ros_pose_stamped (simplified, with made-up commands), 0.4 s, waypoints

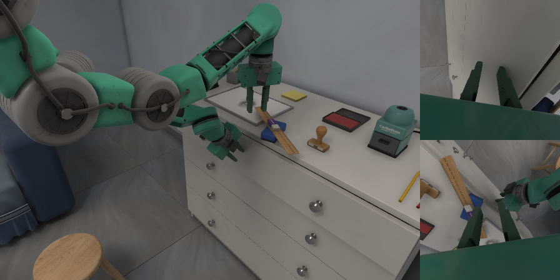R 564 -173 265, 0 0 -100, -87 49 0, 32. L 577 -96 57, 61 0 -79, 79 0 61, 31. Camera -22 -666 648, 53 65 -54, 77 -64 -1
right_pose: {position: {x: 0.5636, y: -0.1729, z: 0.2654}, orientation: {x: 0.504, y: -0.864, z: 0.002, w: 0.000}}
right_gripper: {position: 0.0322}
left_pose: {position: {x: 0.5767, y: -0.0961, z: 0.0568}, orientation: {x: 0.670, y: 0.669, z: 0.227, w: 0.228}}
left_gripper: {position: 0.0307}

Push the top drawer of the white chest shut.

right_pose: {position: {x: 0.5660, y: -0.1725, z: 0.2661}, orientation: {x: 0.509, y: -0.861, z: 0.002, w: -0.001}}
left_pose: {position: {x: 0.6051, y: -0.0950, z: 0.0586}, orientation: {x: 0.668, y: 0.669, z: 0.230, w: 0.231}}
left_gripper: {position: 0.0325}
